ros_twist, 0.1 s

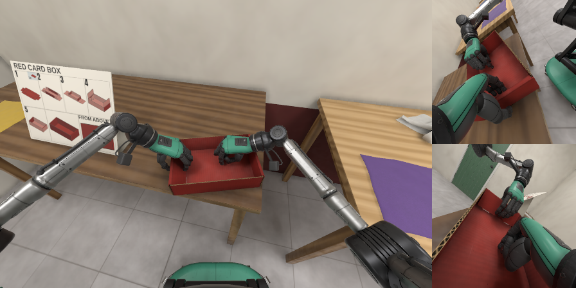R 477 -18 815, 3 43 -90, 6 90 43, 0, tips 21 44 81, 19 40 121, 6 44 74, -10 40 67, -23 38 59. L 440 140 834, -1 5 -100, -10 99 5, 40, tips 16 -25 123, 21 -79 125, 4 -81 125, -12 -82 121, -27 -78 109. Base. Head 0 42. Camera 129 -1 1306, 66 0 -75, 0 -100 0

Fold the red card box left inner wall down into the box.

right_twist: {linear: {x: 0.000, y: 0.000, z: 0.000}, angular: {x: 0.00, y: 0.00, z: 0.00}}
right_gripper: {position: 0.000}
right_thumb: {thumb_x: 0.000, thumb_y: 0.000, thumb_z: 0.000}
right_index: {index_x: 0.000, index_y: 0.000, index_z: 0.000}
right_middle: {middle_x: 0.000, middle_y: 0.000, middle_z: 0.000}
right_ring: {ring_x: 0.000, ring_y: 0.000, ring_z: 0.000}
right_little: {little_x: 0.000, little_y: 0.000, little_z: 0.000}
left_twist: {linear: {x: 0.000, y: 0.000, z: 0.000}, angular: {x: 0.00, y: 0.00, z: 0.00}}
left_gripper: {position: 0.036}
left_thumb: {thumb_x: 0.000, thumb_y: 0.000, thumb_z: 0.000}
left_index: {index_x: 0.000, index_y: 0.000, index_z: 0.000}
left_middle: {middle_x: 0.000, middle_y: 0.011, middle_z: 0.001}
left_ring: {ring_x: 0.000, ring_y: 0.000, ring_z: 0.000}
left_little: {little_x: 0.000, little_y: 0.009, little_z: 0.000}
cmd_vel: {linear: {x: 0.000, y: 0.000}, angular: {z: 0.00}}
head: {pan: 0.00, tilt: 0.00}
